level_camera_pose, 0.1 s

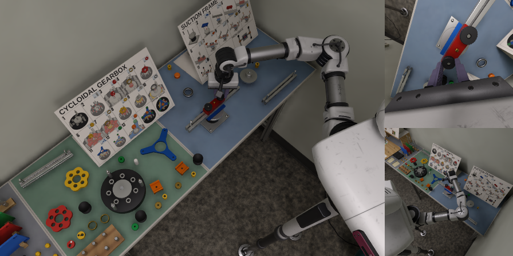R 127 1078 698, 1 100 1, -100 1 0, 29. Base. Camera 1227, 1 89 45, 100 -1 0
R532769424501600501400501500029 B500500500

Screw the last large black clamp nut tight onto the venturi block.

R532769424501600500413500550000
